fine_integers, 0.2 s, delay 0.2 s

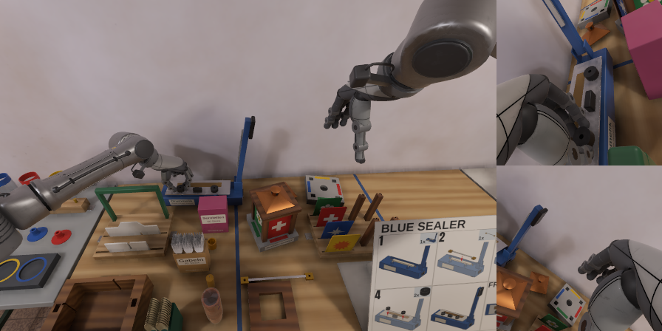R 508 -237 411, 0 0 -100, 100 0 0, 104, tips 9 -10 133, 25 112 135, 7 113 135, -11 113 131. L 728 178 85, -1 1 -100, -40 92 1, 20, tips 16 -34 133, 26 -71 135, 6 -70 135, -11 -44 70. Base. Head -6 40. Camera 140 -8 668, 76 -8 -65, -10 -100 0
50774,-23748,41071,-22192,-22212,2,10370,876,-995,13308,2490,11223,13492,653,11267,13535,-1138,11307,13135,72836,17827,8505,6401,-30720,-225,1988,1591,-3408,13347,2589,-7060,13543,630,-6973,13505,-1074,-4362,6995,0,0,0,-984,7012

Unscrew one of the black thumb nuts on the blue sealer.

50885,-23779,41013,-22193,-22209,24,10370,876,-994,13308,2491,11222,13493,654,11266,13535,-1140,11305,13136,72889,17595,8545,18182,-25616,-97,384,1733,-5220,12764,2397,-5921,13249,631,-5993,13110,-1073,-4363,6491,-9,4,6,-984,7012
